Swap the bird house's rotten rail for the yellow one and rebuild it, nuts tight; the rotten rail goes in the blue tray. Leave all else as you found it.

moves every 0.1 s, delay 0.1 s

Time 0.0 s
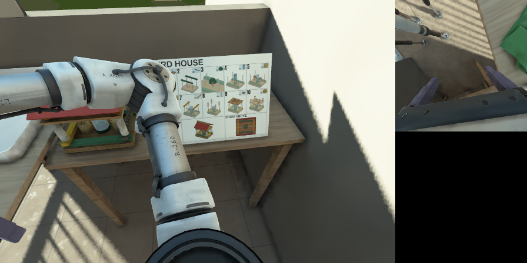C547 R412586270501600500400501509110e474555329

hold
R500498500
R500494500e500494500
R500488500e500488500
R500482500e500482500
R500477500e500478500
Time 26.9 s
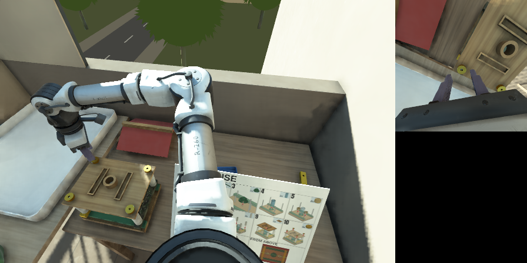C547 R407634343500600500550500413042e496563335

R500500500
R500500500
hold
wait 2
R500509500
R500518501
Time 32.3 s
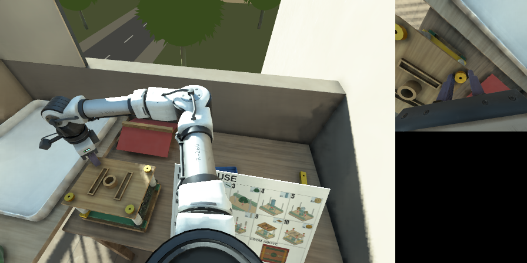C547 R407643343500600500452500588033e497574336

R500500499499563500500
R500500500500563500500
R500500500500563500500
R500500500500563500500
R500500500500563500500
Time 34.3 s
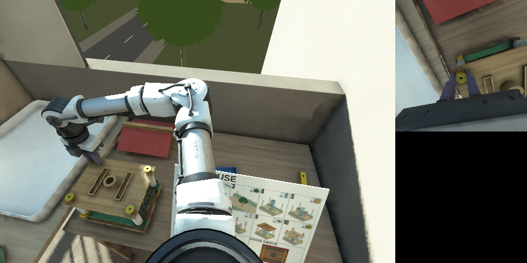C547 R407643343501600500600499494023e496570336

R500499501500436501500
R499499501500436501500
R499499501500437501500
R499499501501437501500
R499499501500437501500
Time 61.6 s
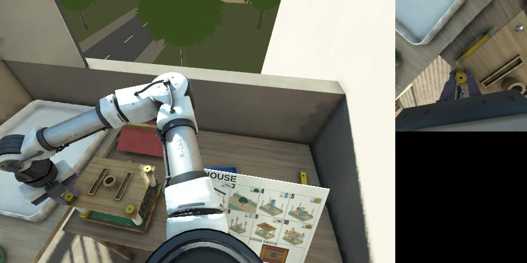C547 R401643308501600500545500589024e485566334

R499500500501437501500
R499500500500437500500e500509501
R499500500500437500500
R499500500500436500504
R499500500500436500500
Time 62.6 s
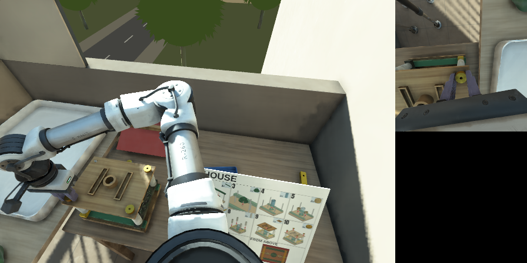C547 R400642308500600500402500481023e486571335

R499500500500436500500
R499500501500440500510
R499500500501456500500
R499500500501475500500
R499500500500489500500
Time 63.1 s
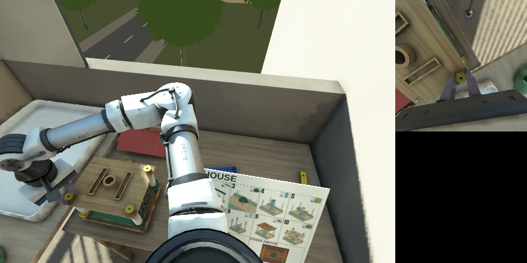C547 R400642308500600500458500409030e486572335

hold
hold
hold
hold
hold
R500500500500525500500
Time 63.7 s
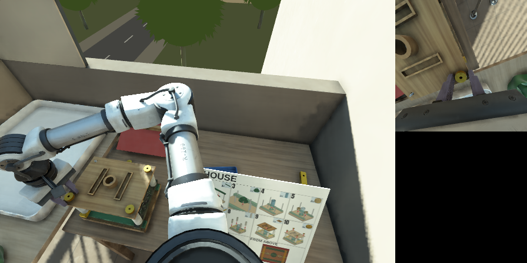C547 R400642308500600500464500407033e486572335

R500500500500550500500
R500500500500562500500
R500500500500563500500e500499500
R500500500500563500500
R500500500499563501500
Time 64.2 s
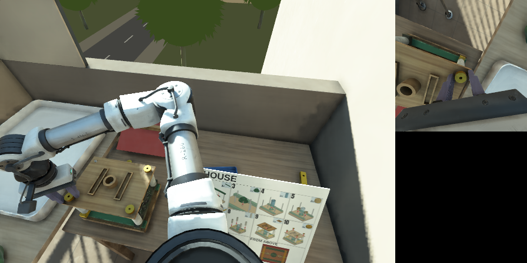C547 R400643308500600500402500480033e486571335

R500500500499563501500
R500500500500564500500
R500500500500564500500
R500500500500563500500
R500500500499563500500
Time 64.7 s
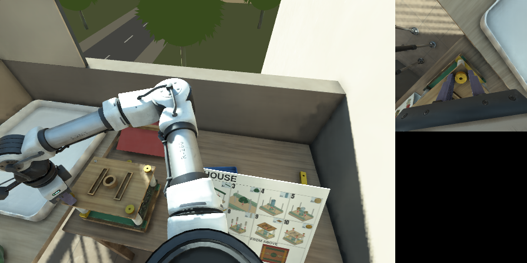C547 R400643308500600500440500580033e486568335

R500500500499563500500
R500500500500563500500
R500500500500563500500e501497500
R500500500500563500500
R500500500500564500500
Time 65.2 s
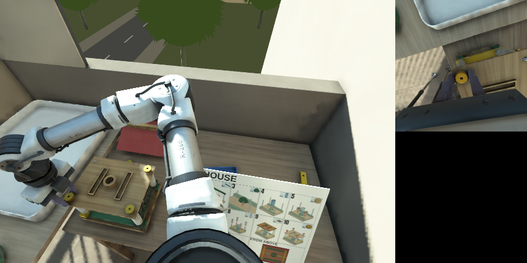C547 R400643308500600500545500589033e485566334

R500500500500564500500
R500499500500563501500
R500500500500563500500
R500500500499563500500
R500500500499563500500
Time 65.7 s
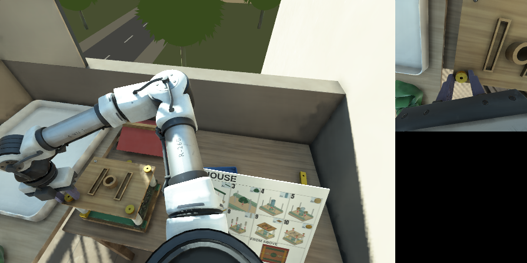C547 R400643308500600500600500498033e485563334

R500500500500560500484
R500500499500544500500
R500500500500521500500
R500500500500486500500
R500500500500456500500
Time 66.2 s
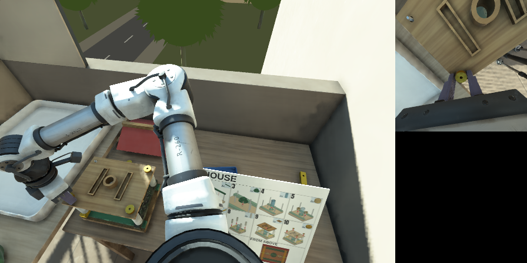C547 R400643308500600500585500447025e484560333

R500500500500440500500
R500500501500437500500
R499500501501436500492
R499500501501437500500
R499500500500437500500
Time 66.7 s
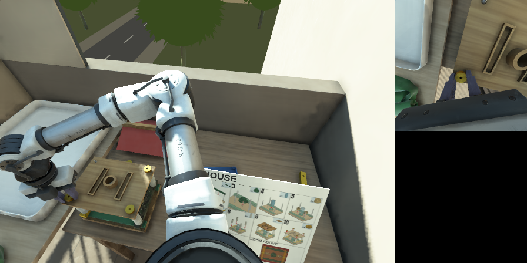C547 R400643308500600500586500551023e485564334

R499500500500437500504
R499500500500436500500
R499500500500436500500
R499500500500437500500
R499500500500437500500
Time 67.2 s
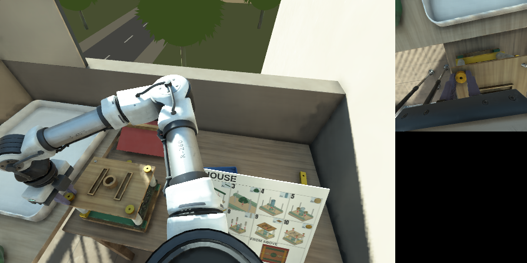C547 R400643308500600500492500600023e485567335

R499500500500437501500
R499500500500436501500
R499500500501436500500
R499500500501437500500
R499500500501437500500
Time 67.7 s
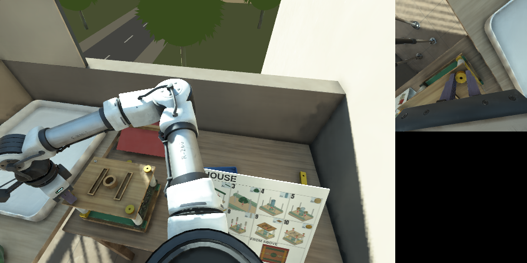C547 R400643308500600500407500536023e486569335

R499500500500437500500
R499500500500436501500
R499500500500436501500
R499500500500437500500
R499500500501440500510
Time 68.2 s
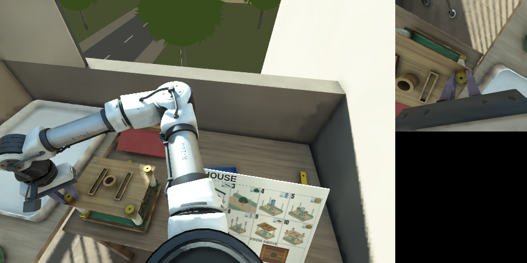C547 R400642308500600500427500432023e486571335

R499500500501456500500
R500500500500479500500
R500500500500514500500
R500500500500544500500e500501500
R500500500500560500500
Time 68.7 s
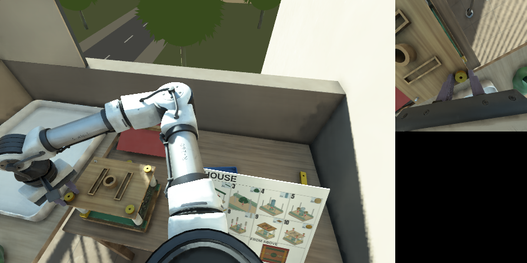C547 R400642308500600500435500424033e486572335

R500500500499563500500
R500500500499563501500
R501500500500564500500
R500500500500564500500
R499500500500563500500
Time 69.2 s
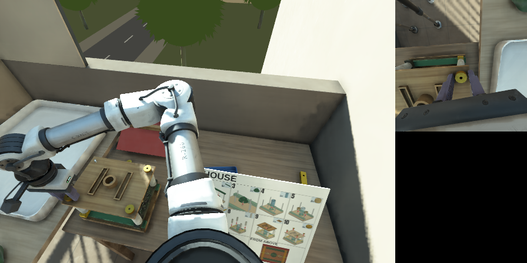C547 R400642308500600500403500525033e486569335

R500500500500563500500
R500500500499563500500e501497500
R500500500499563501500
R500500500500563501500
R500500500500563500500
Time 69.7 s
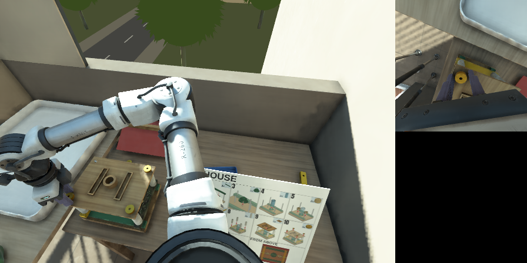C547 R400642309500600500480500598033e486567335

R500500499499563500500e498497499
R500500500499564500500
R500500500500564500500
R500500500500563500500
R500500499500563500500
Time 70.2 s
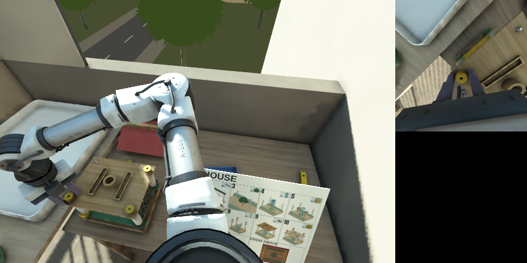C547 R400642308500600500580500561033e485564334

R500500500499563500500
R500500500499563500500
R500500500500563500500
R500500500500560500484e499495499
R500500500500544500500
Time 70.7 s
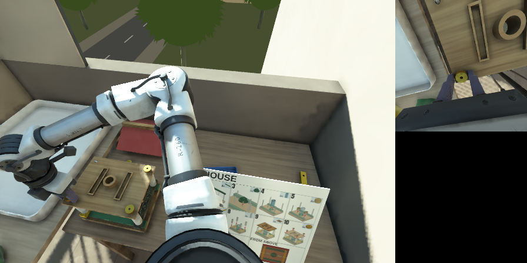C547 R400642308500600500590500456033e484561333

R500500500499526500500
R500500500500511500500
hold
R500500500500500500500
R500500500500500500492
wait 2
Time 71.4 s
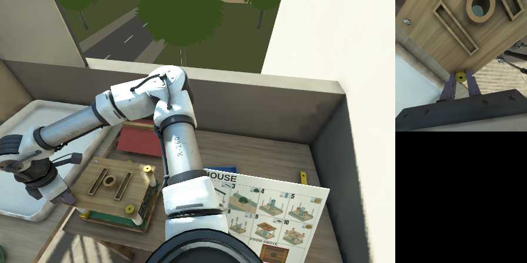C547 R400643308500600500577500436024e484560333

R500500501500476500500
R500499501500453500500
R500499501500441500500
R500499501501440500504
R499499501501440500500
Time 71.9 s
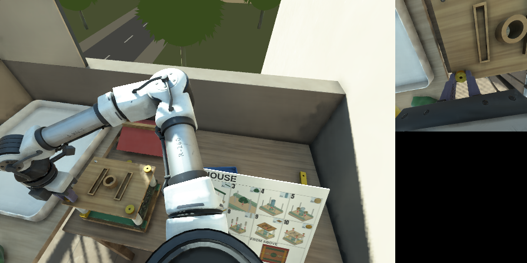C547 R400643308500600500600500505023e485563334

R499499501501440500500
R499499501500440500500
R499499501500440500500
R499499501501440501500
R498499501501440501500
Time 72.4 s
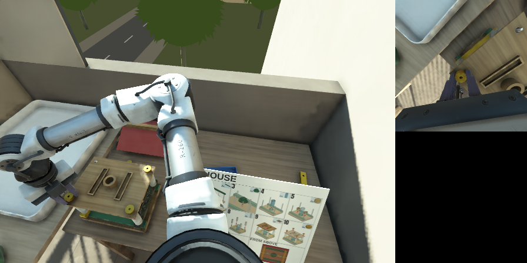C547 R401642308500600500545500589023e486566334

R498499501500440501500
R498498500500440500500
R498498500501440500500
R498498500500440501500
R498498500500440501500
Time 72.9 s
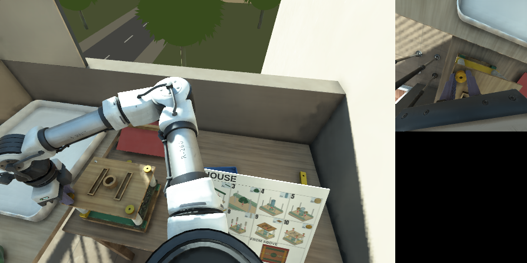C547 R401642308501600500444500583023e486569335

R498498499500440501500
R499498499500440501500
R499498499500440501500
R499498499501440500500
R499498499501440500500
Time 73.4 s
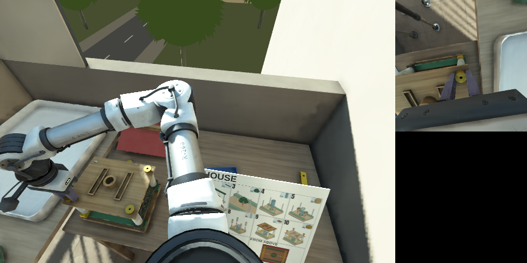C547 R400642309500600500400500492023e486571335

R499498499500440500500
R500498499500440500500
R500497499500440500500
R500497499500443500500
R500497499500458500500
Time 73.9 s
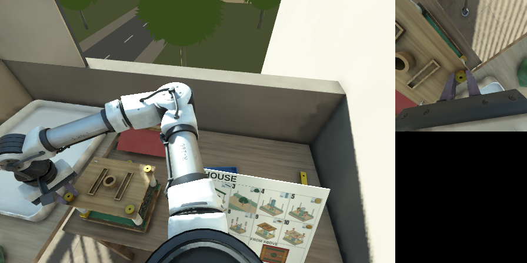C547 R400642308500600500457500410023e486572335

R501498500500475500500
R500500500500489500500
R500501500
hold
hold
R501490501500502500500
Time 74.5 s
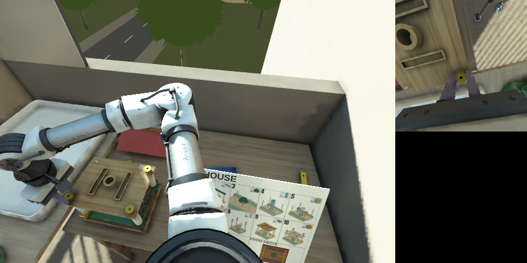C547 R400642308500600500479500402023e486572335

R502481503500505500500
R505481507500515500500
R509489513500525500500
R513496519500537500500e518499502
R516499523500545500500e521500502
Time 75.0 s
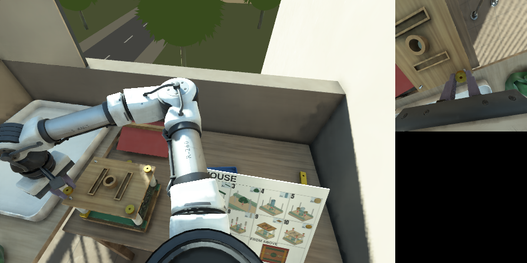C547 R403635312500600500454500411023e491569336

R517500525500549500500e520497501
R517499526500549500500
R517499526500550500500
R517499526499550500500
R517499526499550500500
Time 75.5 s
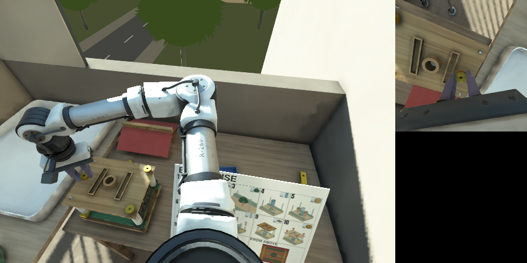C547 R411635325500600500403500478023e502566336

R518499526500550500500
R518499525500550500500
R517499525500550500500
R517500526500550500500
R517500526500550500500
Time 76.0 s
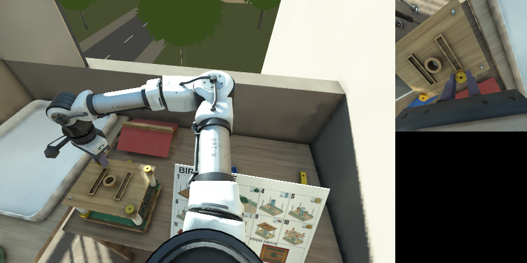C547 R420634338500600500421500562023e511564335

R517499526500550500500
R517499526500550500500
R517499525500550500500
R517500525500550500500
R517506525500550500500
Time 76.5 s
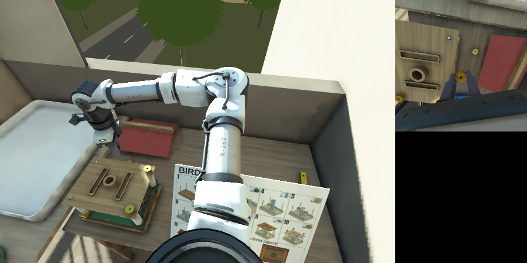C547 R429634351500600500499500600023e517561333

R516515524500547500500
R513529520500539500500
R510542515501530500500
R505552509501518500500
R502556505
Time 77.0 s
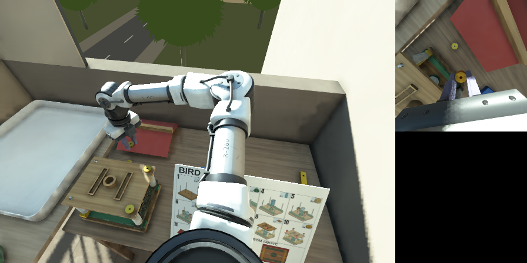C547 R436648362500600500563500578023e519567334

R500558502500502500500
R500556501
R500549500
R500540500
R500528500
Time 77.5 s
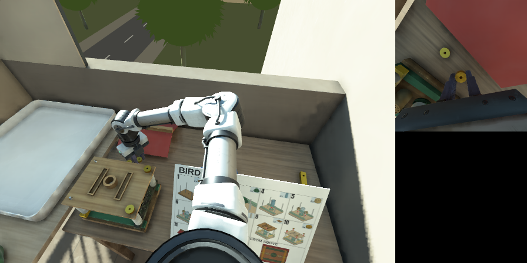C547 R437675362501600500566500575023e515582335

R500518499
R500508500
hold
hold
hold
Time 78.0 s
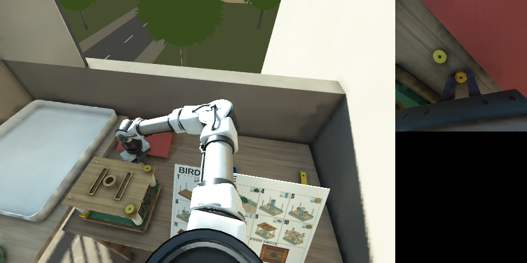C547 R436682362500600500566500576023e514585336

R500500500500500500519
hold
hold
hold
hold
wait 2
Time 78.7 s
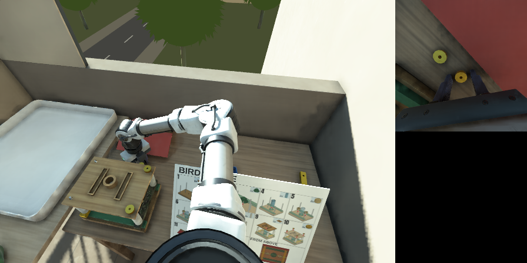C547 R436682362500600500566500576042e514585336

hold
R500488500
R500475500
R501461500500500501500
R501453499
R500446500
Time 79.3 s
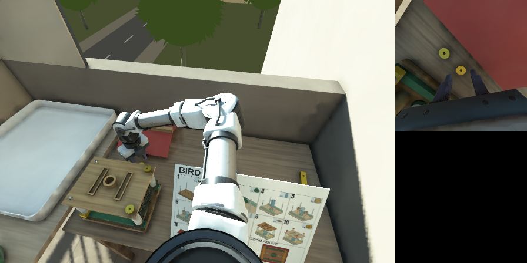C547 R436668362499600500566500575042e517576335

R500445499
R501445495500503499500
R503447490499506499500
R505452479499514500500
R507460467500522500500
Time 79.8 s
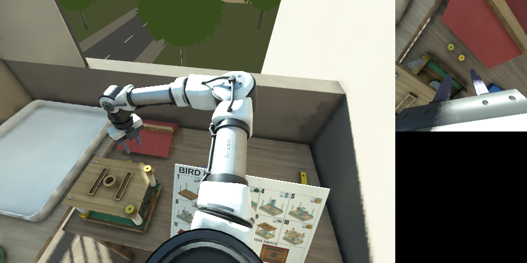C547 R437641358500600500573500569042e522560332

R509473456500529500500
R510484450499533500500e516479489
R511493447499536500500e518494492
R512497446499537500500e517500494
R512499445499538500500e516506496
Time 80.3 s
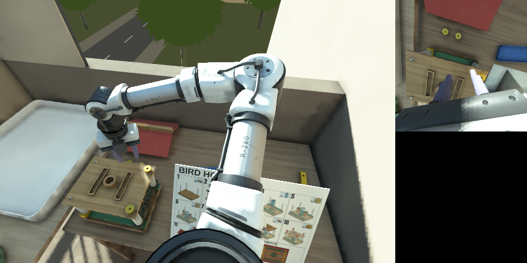C547 R442632333500600501598500517042e531552327

R512498445499538500500e511502496
R511498445499537500500e507497496
R511498447499536500500e505503499
R509500452499532500500e501504501
R507503461500527500500e498500502
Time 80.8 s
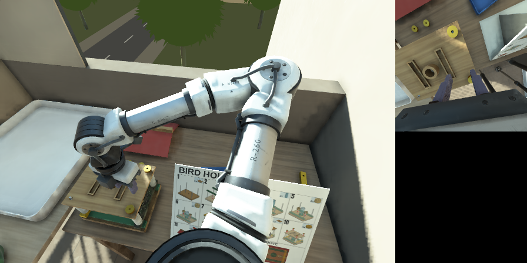C547 R448631306500600500590500455042e535552325

R505509475500517500500
R502514487499509500500
R500511496
hold
R500500500
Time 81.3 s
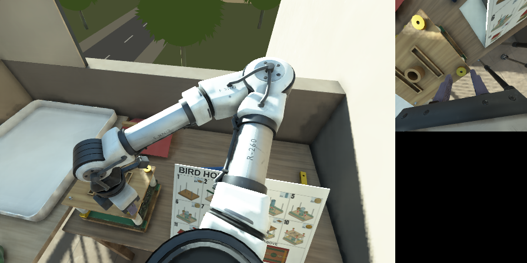C547 R449635299500600500581500441042e533553326

hold
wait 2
R500508500
R500516500
R500519499
R500516499
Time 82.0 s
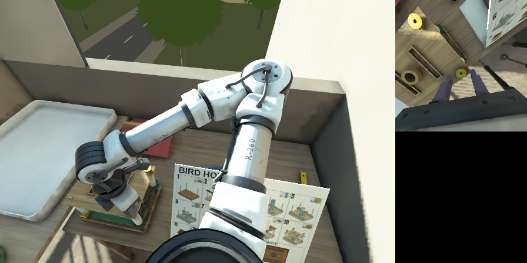C547 R450639299500600500581500441042e532555327

R500510499
hold
hold
R500500500500500501471
hold
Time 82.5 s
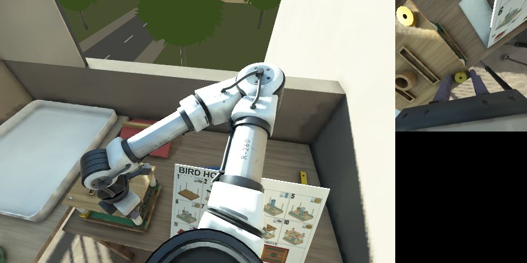C547 R449642298500600500581500441042e531557328

hold
hold
hold
hold
hold
